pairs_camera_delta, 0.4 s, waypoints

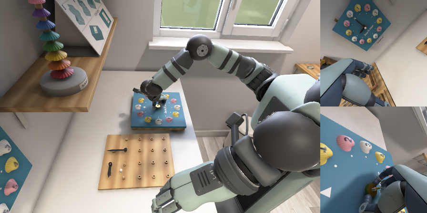R -10 6 944, -6 77 63, 64 -46 62, 14, tips 15 21 91, 15 57 92, 5 37 53, -8 37 47. L 43 170 321, -6 74 67, 98 -8 18, 81, tips 13 10 103, 18 -89 104, 3 -89 105, -11 -90 102. Base. Camera 672, 7 -74 -67

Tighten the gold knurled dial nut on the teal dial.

R: position x=-1 y=-2 z=+1 rotation rx=+3.1 ry=-37.5 rz=-30.3 grip=+3 thumb thumb_x=+0 thumb_y=-2 thumb_z=+0 index index_x=-1 index_y=+2 index_z=-1 middle middle_x=+0 middle_y=-1 middle_z=+6 ring ring_x=+0 ring_y=-2 ring_z=+5 | L: position x=+0 y=+0 z=+0 | base forward=+0 left=+0 turn_left=+0.0
